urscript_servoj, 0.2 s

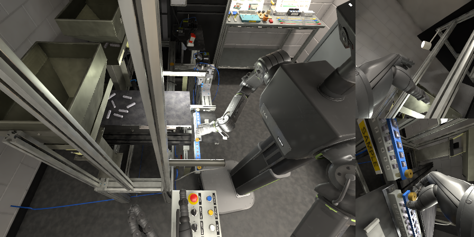R joints -24 35 -38 121 -37 -70 39, 292 -223 915, 9 -49 -87, 98 18 -1, 16, tips 12 19 105, 13 59 105, 5 36 61, -8 34 53, -18 34 47. L joints 30 35 0 109 103 -34 32, 548 194 1456, 15 -98 13, -88 -19 -43, 81, tips 13 10 103, 18 -89 104, 3 -89 105, -11 -90 102, -24 -88 86. Torso joints 938. Base. Camera 533 235 1793, -11 -55 -83, -99 17 2
servoj([-0.4120, 0.6072, -0.6620, 2.1158, -0.6379, -1.2178, 0.6797]) # right
rq_move(203) # right
set_thumb([0.012, 0.019, 0.105]) # right
set_index([0.013, 0.059, 0.105]) # right
set_middle([0.005, 0.036, 0.061]) # right
set_ring([-0.008, 0.034, 0.053]) # right
set_little([-0.018, 0.034, 0.047]) # right
servoj([0.5180, 0.6123, -0.0059, 1.9010, 1.7910, -0.5902, 0.5618]) # left
rq_move(0) # left
set_thumb([0.013, 0.010, 0.103]) # left
set_index([0.018, -0.089, 0.104]) # left
set_middle([0.003, -0.089, 0.105]) # left
set_ring([-0.011, -0.090, 0.102]) # left
set_little([-0.024, -0.088, 0.086]) # left
set_torso([0.938])
set_base([0.000, 0.000, 0.0000])

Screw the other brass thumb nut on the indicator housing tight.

servoj([-0.4274, 0.6884, -0.7096, 2.1395, -0.6453, -1.1045, 0.6375]) # right
set_thumb([0.013, 0.018, 0.105]) # right
set_middle([0.005, 0.037, 0.062]) # right
set_ring([-0.008, 0.034, 0.055]) # right
set_little([-0.018, 0.034, 0.048]) # right
set_base([0.000, 0.000, -0.0002])
